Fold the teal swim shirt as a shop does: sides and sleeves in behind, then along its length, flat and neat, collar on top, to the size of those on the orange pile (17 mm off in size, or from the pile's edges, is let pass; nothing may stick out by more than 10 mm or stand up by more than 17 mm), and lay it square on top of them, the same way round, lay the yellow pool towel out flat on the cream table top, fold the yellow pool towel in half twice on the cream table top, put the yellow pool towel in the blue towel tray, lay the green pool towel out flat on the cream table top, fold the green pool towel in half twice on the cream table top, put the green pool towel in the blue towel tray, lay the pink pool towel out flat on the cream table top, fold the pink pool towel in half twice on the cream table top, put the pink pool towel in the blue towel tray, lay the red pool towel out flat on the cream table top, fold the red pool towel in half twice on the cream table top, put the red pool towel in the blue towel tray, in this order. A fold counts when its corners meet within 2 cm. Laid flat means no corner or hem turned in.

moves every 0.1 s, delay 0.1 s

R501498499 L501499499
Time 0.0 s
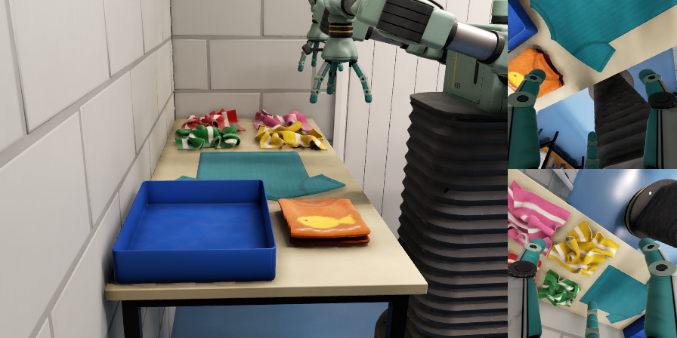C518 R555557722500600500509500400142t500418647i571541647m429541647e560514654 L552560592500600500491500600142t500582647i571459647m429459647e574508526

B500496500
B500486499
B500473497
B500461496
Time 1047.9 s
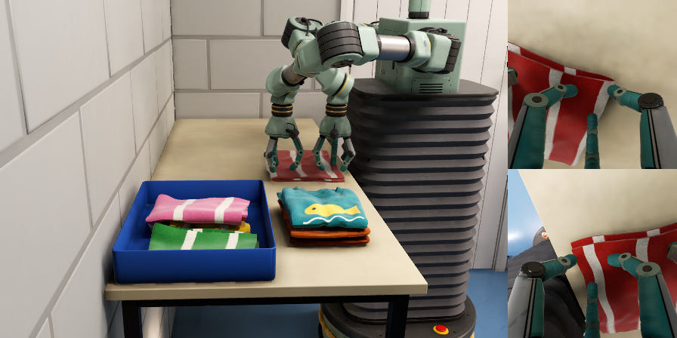C518 R555616616500600500424500565053t500466646i530517647m470517647e533526676 L517615614500600500435500424053t500534647i530483646m470482647e546524559

R502508500 L500507500
R501506500 L500506501
hold
R501501501 L501501501
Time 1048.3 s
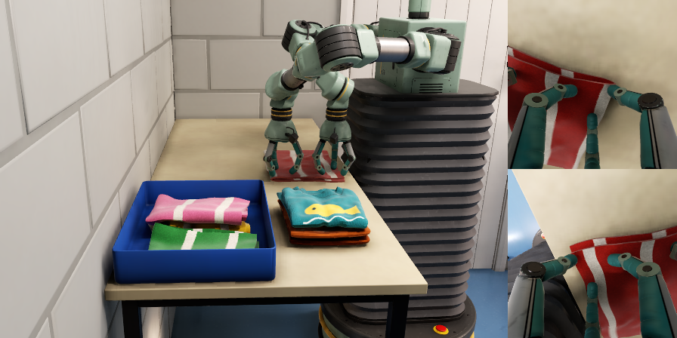C518 R556618616500600500425500566053t500466646i530517647m470517647e533528675 L516618614500600500435500424053t500534647i530483646m470482647e546526560

hold
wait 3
R501500501 L501500501
R501503501 L501503501
R501506501 L501505501
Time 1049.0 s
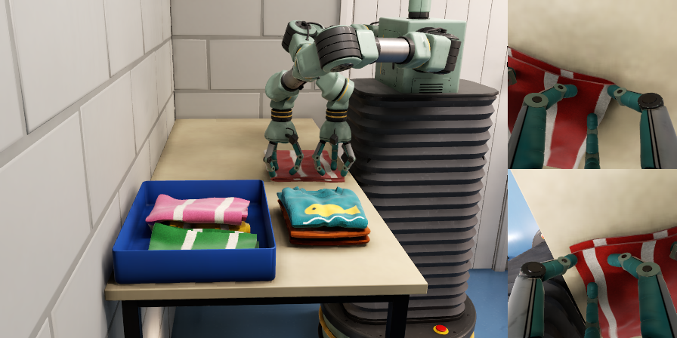C518 R556619616500600500425500566053t500466646i530517647m470517647e533529675 L516619614500600500435500424053t500534647i530483646m470482647e546526560

R501507501 L501506501
R501506501 L501506501
R501505501 L501505501
R501503501 L501504501i500499501
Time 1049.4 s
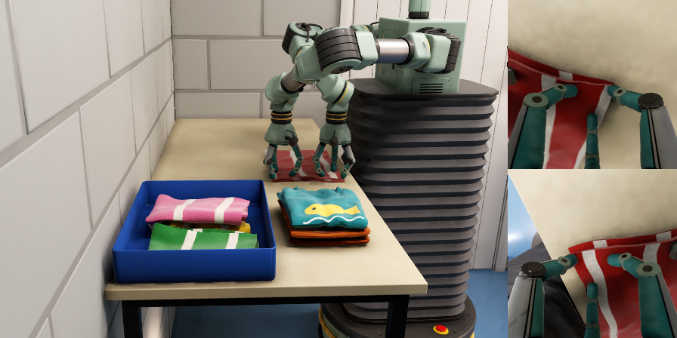C518 R556620616500600500425500566053t500466646i530517646m470517646e533530674 L516620614500600500435500424053t500534647i530483646m470483647e546527560

R501502501
Rt500499501 L501502500
Lt500501499
Li499498500m499499500
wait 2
Rm500499501
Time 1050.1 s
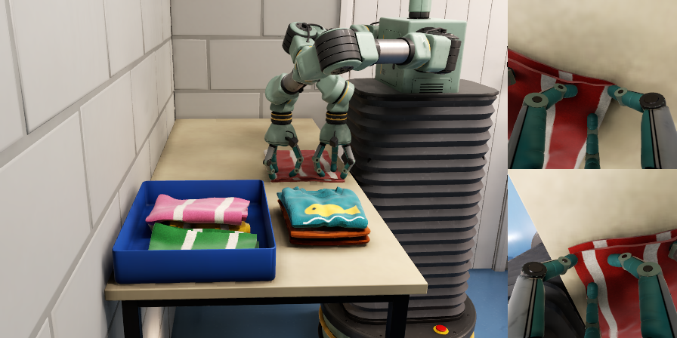C518 R556620616500600500425500566053t500466647i530517646m470517647e534530674 L516621614500600501435500424053t500534646i530483646m470483646e546528560

Li499498501
R500502501t500505500i496498500m504497500 L502502501t500501501
R499501502 L503502502
R498502502t500506500m504497500 L504501502i500497501
R497502503t500506500i496498500m504498500 L504501503m500499501
R497502503t500505500i496498500m504498500 L505502503
R496501503t500506500m505498500 L506502504m500498501
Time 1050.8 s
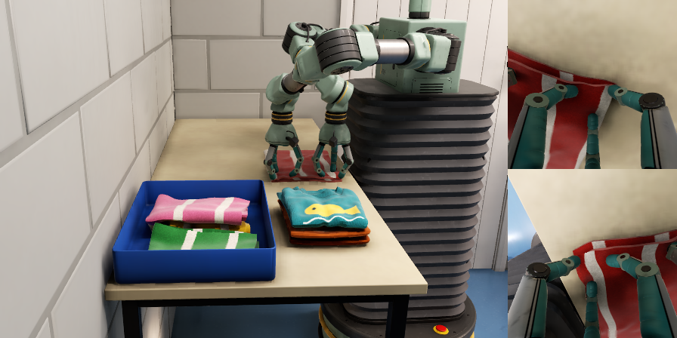C518 R555620616500600500425500566045t500472647i528515646m472515647e533530675 L517621614500600501435500424052t500535647i529484646m470484646e546528560

R496501503t500506499i496499500 L506501504i501496501
R496502503t500506499i496499500m505499500 L506501503i502496501
R495502504t500505500i496499501m505499500 L506502503m499497501
R495502504t500504500m505499500 L506502503
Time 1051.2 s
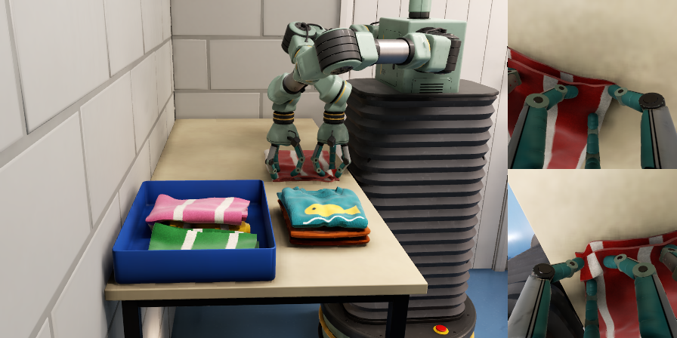C518 R554620617500600500425500566035t500478646i524513646m476513646e533530675 L518621615500600501435500424052t500535647i528483646m470484646e546528560

R495501504t500504500i496499500m505499500 L506501503t500499500i503496501m499496501
R495502504t500505500i496499500m505499500 L506501503
R496502503t500505500i496499500m505499500 L506502503i504496501
Rt500505500i496499501m505499500
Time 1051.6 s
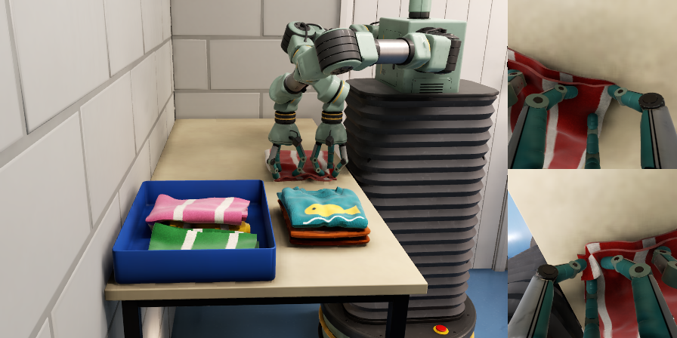C518 R553620617500600500424500566027t500482647i521511646m479511646e532530676 L519620616500600501435500424052t500534647i528482646m470483647e546528560

Rt500506499i496499500m505498500
Rt500501499i495499500m505498500 Li504497501
R499502502i495498500m506498500
Ri495498500m502500500
Ri494498500 Li505498502
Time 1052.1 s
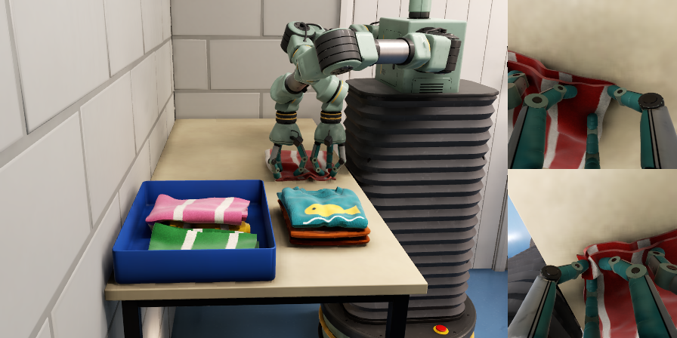C518 R552620617500600500424500566021t500484647i518509647m483509647e532530677 L520621616500600501435500424052t500534647i529482646m470483647e546528560

Rt500506498i491496496m510496496 Lt500501500
Rt500519490i476488484m526487484
R501502502t500530481i465481470m538480470 Lm498497501
Rt500530478i465480467m535480467
Rt500527480i467481469m533481469
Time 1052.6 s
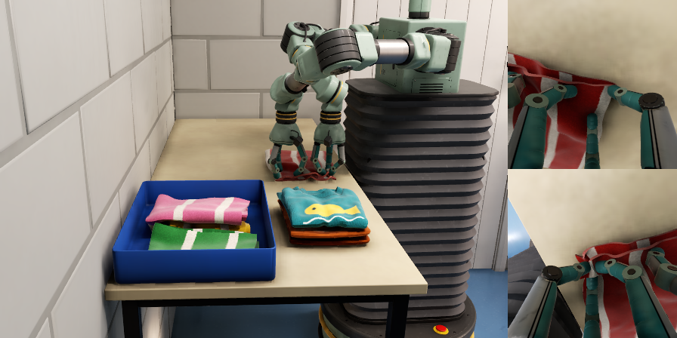C518 R552621617500600500425500566006t500490644i510506644m490506644e532530677 L520621616500600501435500424053t500534647i529482647m471483647e546528560

hold
hold
Li505498501
hold
L502501501
Li506498501
L502502501
Lm497497501
hold
hold
hold
Li504498501
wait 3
Lt500501501
hold
hold
L502501500
hold
hold
L502502501i503498501m497498501
L502503501
Lt500501500
hold
Lt500500499
L501502500
hold
Lt500501500
hold
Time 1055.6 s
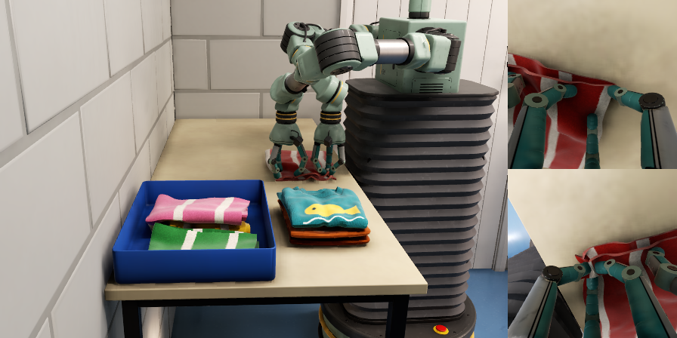C518 R552621617500600500425500566005t500491644i510505644m491505643e532530677 L520621616500600501435500424053t500535646i530483647m470483647e546528560

L502501501
hold
L502502501
hold
Lt500501501
hold
L501501500
hold
hold
L502502501i503498501
Lm497498500
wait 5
Li502498501m498498501
L501502500
hold
Lm498499502
Lt500500499
hold
hold
Lt500490501i491505500m509505500
Lt500490501
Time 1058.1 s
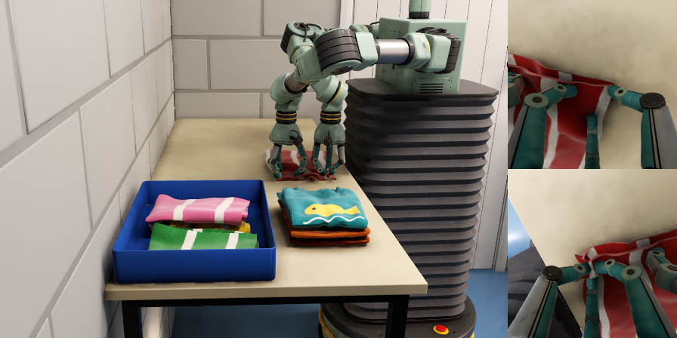C518 R552621617500600500425500566005t500491644i510505644m491505643e532530677 L520620616500600501435500424053t500534646i530483647m470483647e546528560

Li492505500
L501503500499500500500
hold
hold
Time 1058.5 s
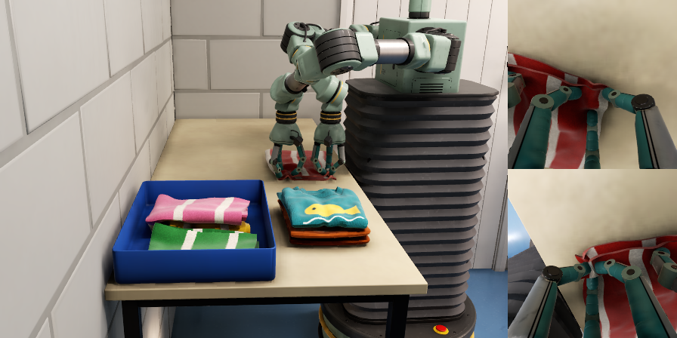C518 R552621617500600500425500566005t500491644i510505644m491505643e532530677 L520620616500600501435500424037t500525647i523487647m476486647e546528560

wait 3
Lt500494500i495503500m506504500
L501502500
Lt500494499m502501499
Lt500493499i494503499
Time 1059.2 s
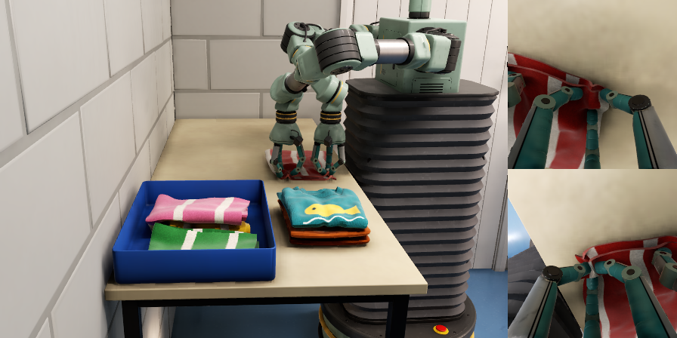C518 R552621617500600500425500566005t500491644i510505644m491505643e532530677 L520620616500600501435500424031t500521647i521488647m478487648e546528560

L501502500i494503499
L501501500t500495500
Lt500494500i499501500
Li500501499m500501500
Lt500493499
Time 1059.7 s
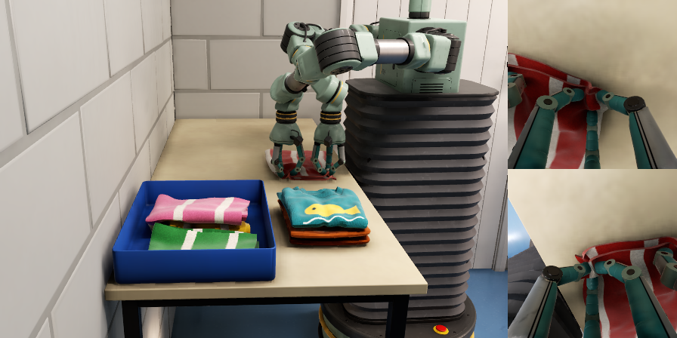C518 R552621617500600500425500566005t500491644i510505644m491505643e532530677 L520620616500600500435500424027t500516648i519488647m478487647e546528560

L501502501t500491495i489507495m509506496
Lt500480487i474516484m525515486
Lt500470478i462523470m537522472
Lt500470478i463523468m536521471
Lt500473480m528517476
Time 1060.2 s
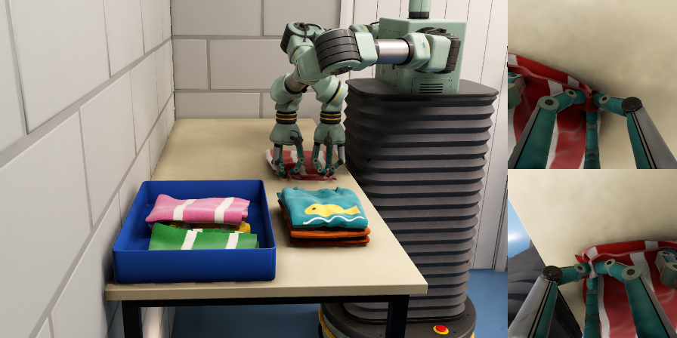C518 R552621617500600500425500566005t500491644i510505644m491505643e532530677 L520621616500600500435500424010t500508644i514490644m489492642e545528560

Lt500474481i466522470m527517477
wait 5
R501497503499500500500 L500497502499500500500
R501495504497500500500 L500494503497500500500
R501491506496500500500 L500491505496501500500
R501489507495500499500 L500488507495501500500
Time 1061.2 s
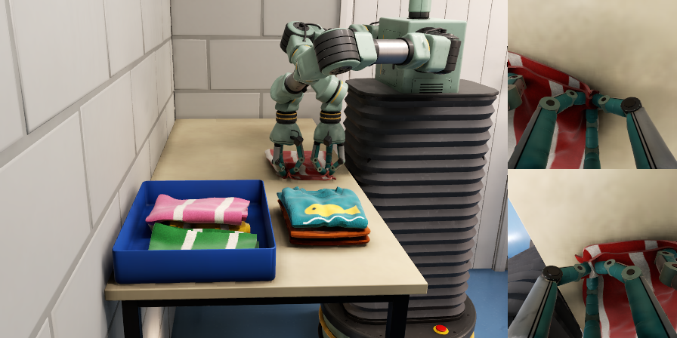C518 R552620618500600499425501566005t500491644i510505644m491505643e532529678 L520620616500600499435500424008t500508644i512491644m489493642e545528561

R501487508494500499500 L501486508494501500500
R502486509494500499500 L501485509494500501500
R501486510493500499500 L501485510493500501500
R501485511493500500500 L500484511492500501500
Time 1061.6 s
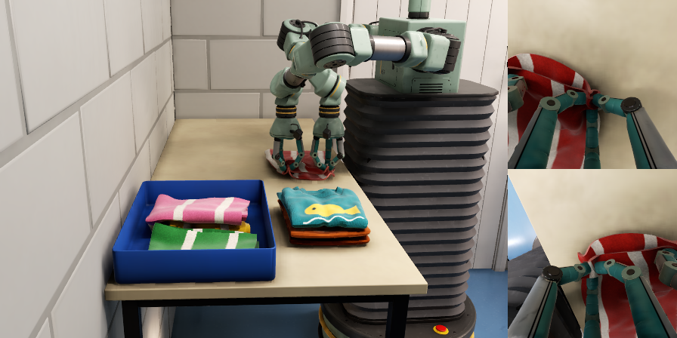C518 R552617620501600493425505566005t500491644i510505644m491505643e530528683 L520617618501600493434495425008t500508644i512492644m489493642e543524565

R501485513492500499500 L500484513491500500500
R501484514491500499500 L500484514491500500500
R500484516491500499500 L500484516491500500500
R500485517490500499500 L500484517490500500500
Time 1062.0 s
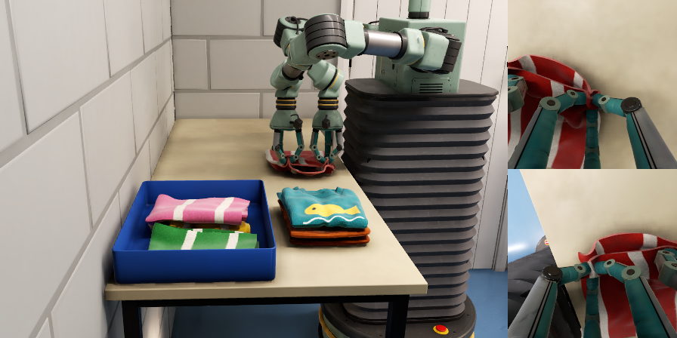C518 R551613623501599485425511565005t500491644i510505644m491505643e527526691 L520613621500599485434489426008t500508644i512492644m489493641e540520573

R500485518490500499500 L500484518490500500500t500473480
R501486519489500499500 L500486518489500500500
R501488520489500499500 L500487518489500500500
R501490520489500499500 L500489518489500500500
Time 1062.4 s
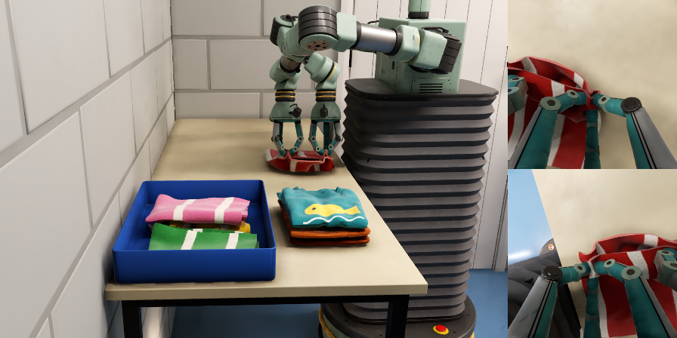C518 R551608628502597474425519563005t500491644i510505643m491505643e524525703 L520608626500597474434481427007t500508644i512492644m490494641e536515583

R501491520489500499500 L501490518489500500500
R501491519489500499500 L501491518489500501500
R501492519489500499500 L501492518489500501500
R501493519489500499500 L501492518488500501500
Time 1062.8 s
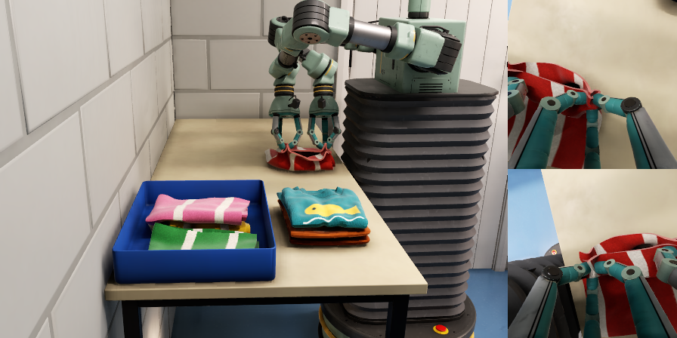C518 R551605634503593463425527561005t500490644i510505643m491505643e523527716 L520605631500593463434472430007t500508644i512492644m490494641e534513596

R500494519489500499500 L501494517488500500500
R501496519488499499500m532482471 L501496517488500500500
R501498519488499499500 L501498517489500500500
R501500519489500499500 L501500517489500500500
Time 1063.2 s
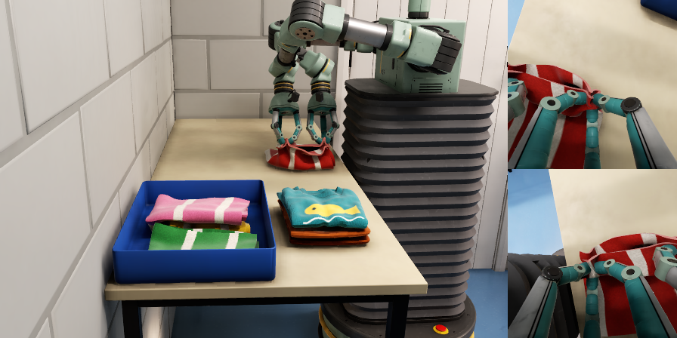C518 R551603639504587451425535557005t500490644i510505643m491505643e523531729 L520603637500587451434463435007t500508644i512492644m490494641e533511609

R501502518489500499500 L501502516489500500500
R501503517489500499500 L500503515489500500500
R501505517490500499500 L500504514490500501500e502514536
R501505516490500499500 L500504513490500501500e502517532
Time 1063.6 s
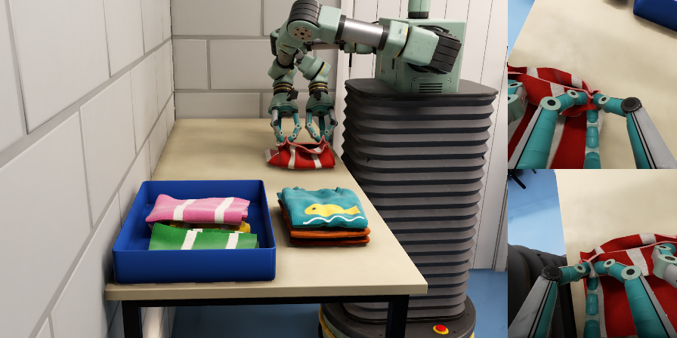C518 R551603645505581441426542552005t500490644i510505643m491505643e526538743 L520604642500580441434456439007t500508644i512492644m490494641e534513622

R501505515490500499500 L501504513490500501500e502520529
R501505514491500499500 L501505512491500500500e503520529
R501505513491500499500 L501505511491500500500e504519527
R501506512492500499500 L501506510492500500500e505518527
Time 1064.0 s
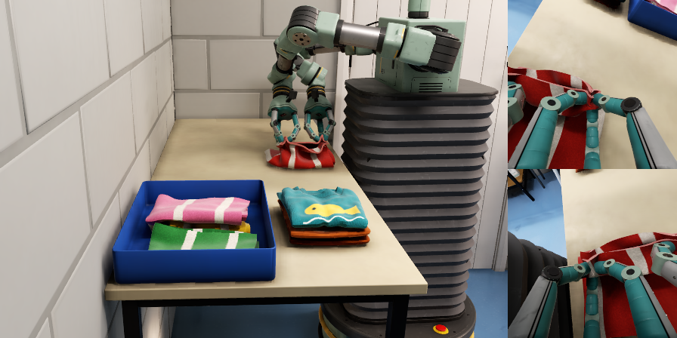C518 R550605650506574432426549547005t500490644i510505643m491505642e531545755 L520605646500573432434449445007t500509644i512492643m490494641e534518632

R502506511492500499500 L501506509492500500500e505519524
R502506510493500499500 L501506509493500501500e505518520
R502506509494500500500 L501505508493500501500e505518518
R502505508494500500500 L501504507494501501500e505516518
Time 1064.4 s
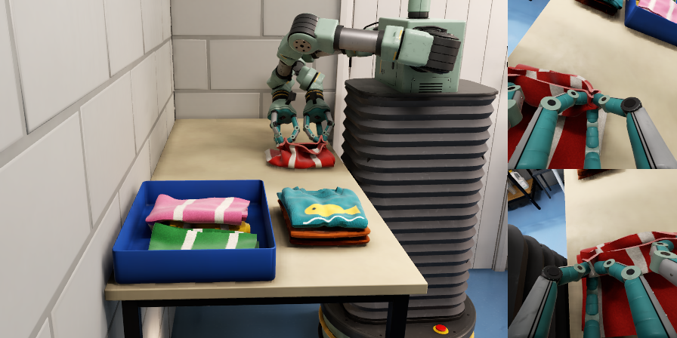C518 R550607654506567426427553542005t500490644i510505643m491505642e536549763 L520607649501567426434445449007t500509644i512493643m490494641e536524640

R502505506495500500500 L501504506495501500500e504517515
R502504505495500500500 L501504505496500500500e504514511
L501503502497500500500e502513507
L501501500
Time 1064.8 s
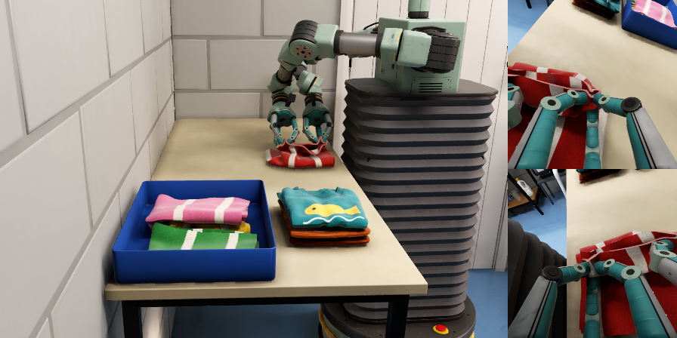C518 R550609656506563422427556539004t500490644i510505643m491505642e540552768 L520609651500563422434442453007t500509644i512493643m490494641e537528644

hold
hold
hold
Ri468482470
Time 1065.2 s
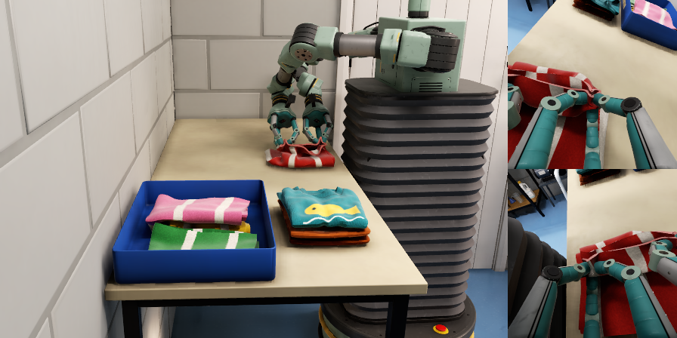C518 R551609656506561421427557538004t500490644i510505643m491504642e540553769 L520609652500561421434441454007t500509644i512493643m490494641e537530645

R501499500 L501499500
L501499501
R500500501 L501500502
R501501502 L501501503e500509500
R501502503 L501501503
L501501502
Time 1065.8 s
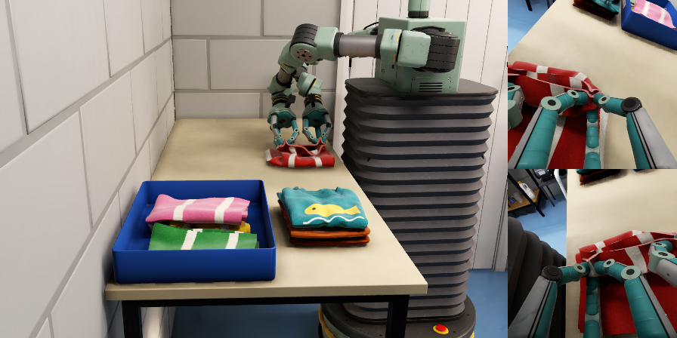C518 R550609657506561421427557538004t500490644i510505643m491504642e541552770 L520609653500561421434441454007t500509644i511493643m490494641e538531646

R501501501 L501501501
hold
L501499500
hold
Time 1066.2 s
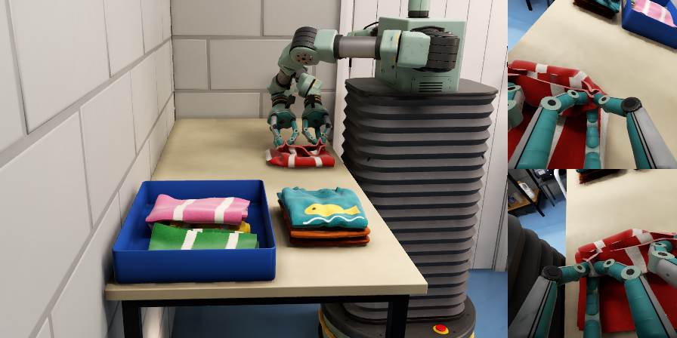C518 R550610658506561421427557538004t500490644i510505643m491504642e541552770 L520610653500561421434441454007t500509644i511493643m490494641e538532645

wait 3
R502499498 L501499498
L501499497
R503499498
hold
hold
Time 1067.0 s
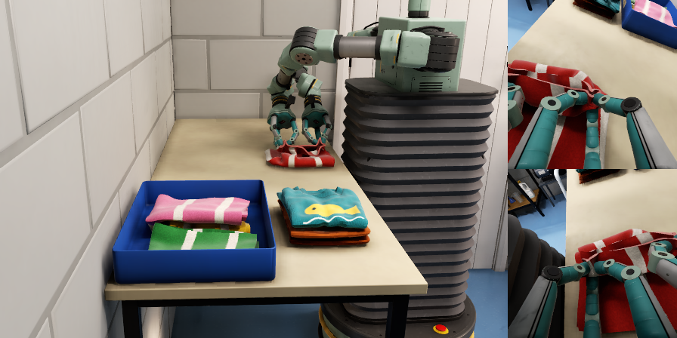C518 R550610658506561421427557538004t500490644i510505643m491504642e541552770 L520610653500561421434441454007t500509644i511493643m490494641e537532645

hold
Rt500525482i470483473m530483475 Lt500474481i469519473m525514480
Rt500511492i483491487m516491489 Lt500489491i482511487m513507491e499504499
Rt500490500i505504500m494504501 L500498499t500511500i503499500m494496503
Rt500480502i516511503m483511504 Lt500521502i515492503m484490506
R502498499t500479502i518513503m481513504 Lt500522503i516490503m482488506
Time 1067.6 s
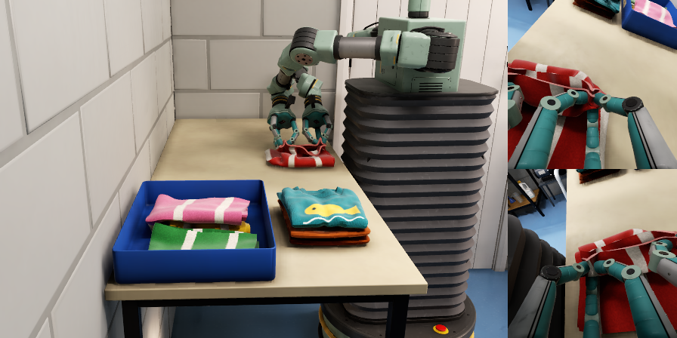C518 R550610658506561421427557538008t500487644i511504643m490504642e541553770 L520610653500561421434441454010t500512644i513493644m489495641e537533645

Rt500485503i516510503m483511504 Lt500516502m485491504
Rt500495501i507504501m493504501 Lt500505501i506496501m494497501
Rm499501500 Lm499500500
Rt500502500 Lt500498500
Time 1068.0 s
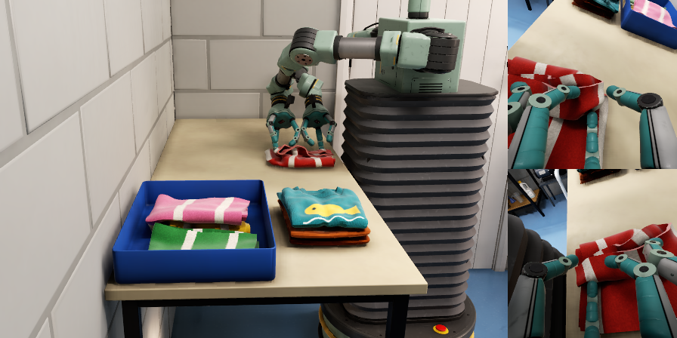C518 R551610658506561421427557538048t500467647i526515646m472516647e541553770 L519610653500561421434441454048t500533647i526485647m472484647e537533645

R501499499i503502501e499497499 L502500499i502498500e499506498
R502499499t500501500e498495499 L501500499e499507498
R503499499e498496498 L500499499
R504499499e498496499 L499499499
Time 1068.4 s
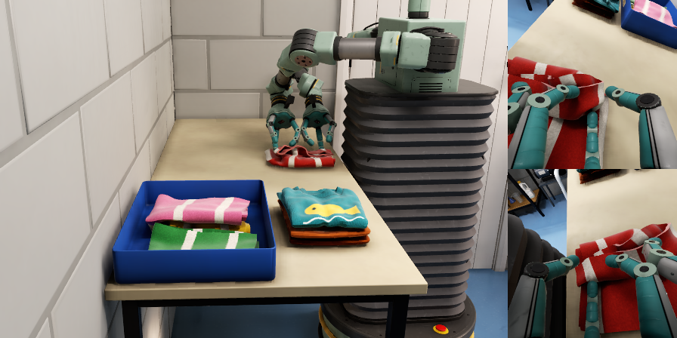C518 R551610658506561421427557538047t500469647i527516647m473516646e541553770 L519610653500561421434441454047t500531647i527485647m472484647e537534644

R505499499i502501500e499499499 L498499499
R506499499i500500499e500500499 L498499499e499506499
Ri499499499e500501500 L498499499i499501500e500507498
R505499499
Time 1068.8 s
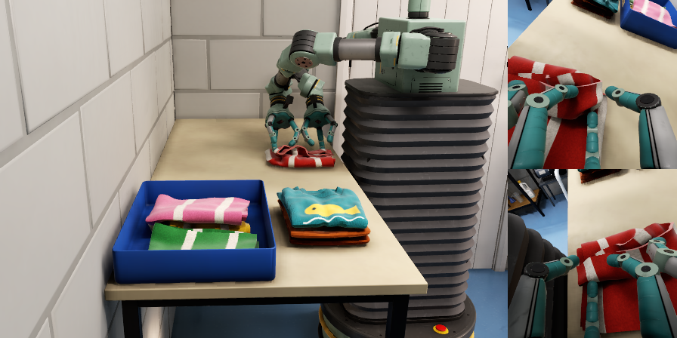C518 R552610658506561421427557538048t500469647i528517647m473516646e541553770 L518610653500561421434441454048t500531647i528484647m472484647e537534644

Ri499499500
hold
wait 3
R501498500 L500497499
R501497501501500500500 L500496500
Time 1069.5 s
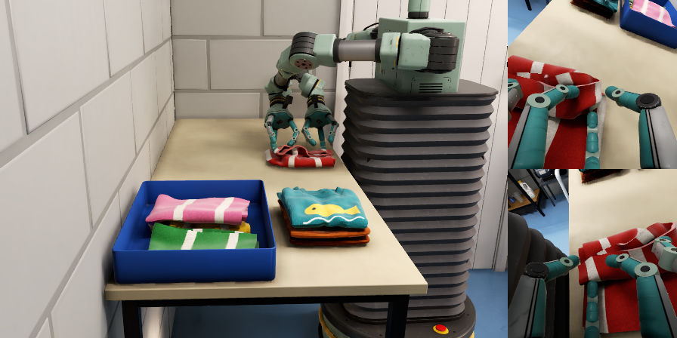C518 R553610658506561421427557538047t500469647i527516646m473516646e541554770 L518610653500561421434441454047t500531647i527484647m472484647e537535643

R501496502 L499495501
R501495503 L499494501501500500500
R501495503501500500500 L499494501
R501494504 L499493501
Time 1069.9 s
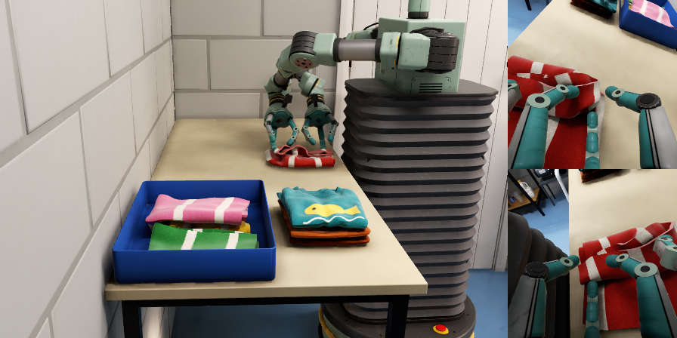C518 R553610659507562422427556539047t500469647i527516646m473516646e541553771 L517609653500561421434441454047t500531647i527484647m472484647e537535644

R501494504502499500500 L500493501501500501500
R501494505 L500492502502500501500
R501493505502500500500 L499492501
R501493505502500500500 L499492501
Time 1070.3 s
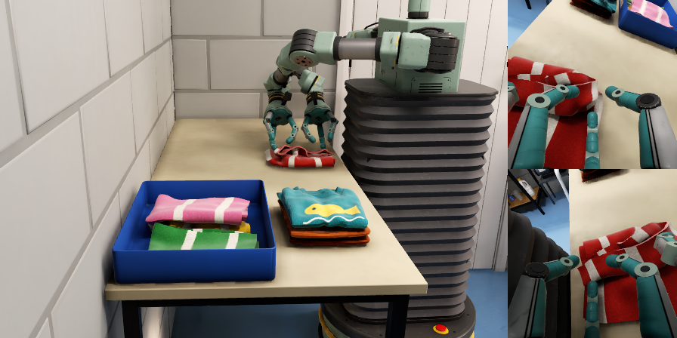C518 R552608660507563423427556539047t500469647i527516646m473516646e541550772 L517607654500562422434441453047t500531647i527484647m472484647e537533643

R501493506503500500500 L499492500502500500500
R500493506503500500500 L500492500
R500493507504500500500 L500492499502500500500
R500493507504500500500 L500492498502500500500
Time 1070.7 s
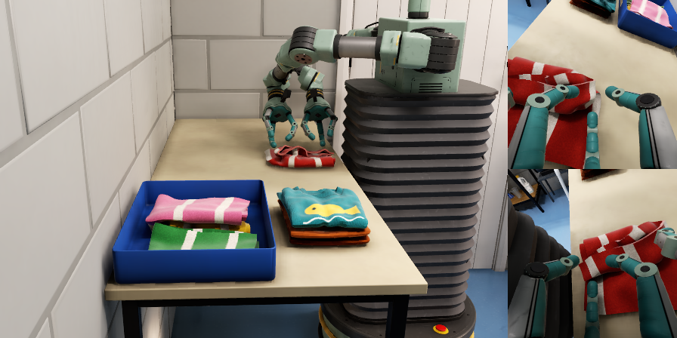C518 R552606662507565424427555540047t500469647i527516646m473516646e542546773 L516605655500564423434442452047t500531647i527484647m472484647e536531643

R501493509504501499500 L500491497503501500500
R501492509505502498500 L501491496504501499500
R500492510506503498500 L501490495504501498500
R499491510507504497500 L501491494504502498500
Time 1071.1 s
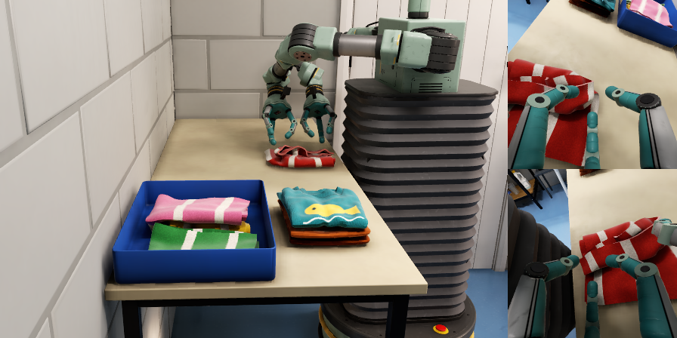C518 R552604665507568427428554543047t500469647i527516646m473516646e542541774 L516603654499566425434443451047t500531647i527484647m472484647e536529640

R499492511508504497500 L501490493505502497500
R499491511508505496500 L501490492505503497500
R499491512508506496500 L501490491505504496500
R498492512509507495500 L502491490506504496500
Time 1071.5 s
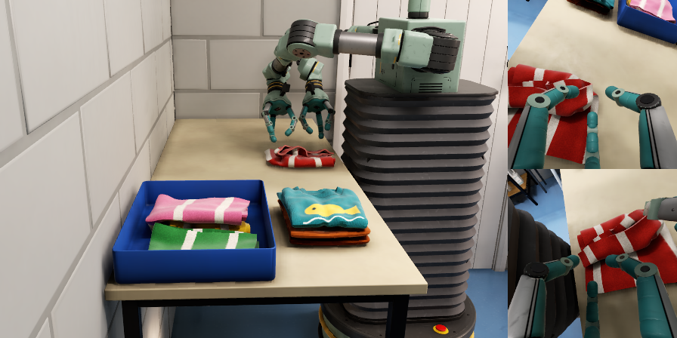C518 R551602669506573432432553551047t500469647i527516646m473516646e542536775 L516600653500570428431448450047t500531647i527484647m472484647e534526635

R498492513509508494500 L502491490506504495500
R497492513509508494500 L502492489506505495500
R498492513509509494500 L501492489506505495500
R497493513509509494500 L502493488506505495500
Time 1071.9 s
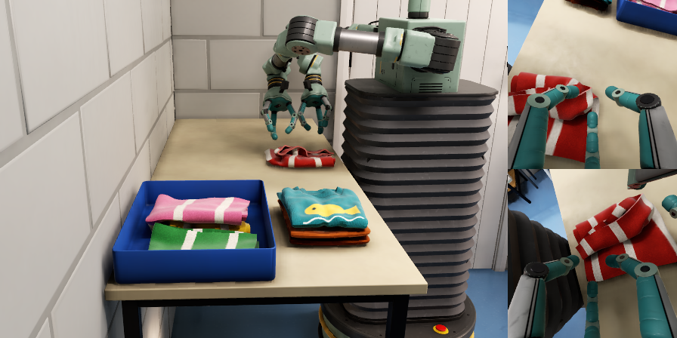C518 R550600674506579439439551561047t500469647i527516646m473516646e543530775 L516598650500574433426455450047t500531647i527484647m472484647e533523628

R498493512509509494500 L502495489506505495500
R498494511508509494500e501485499 L502497489506505495500
R499496508506507496500 L502498492
hold
